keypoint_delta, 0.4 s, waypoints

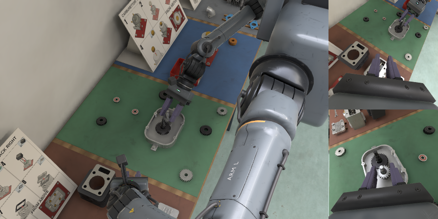R 29 1010 769, -46 68 -57, -78 0 63, 37. L -79 886 448, -1 71 71, 100 0 1, 22. Base. Camera 1068, 1 78 62, 100 -1 0

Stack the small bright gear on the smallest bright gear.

R500501500512500491488500509 L500500500
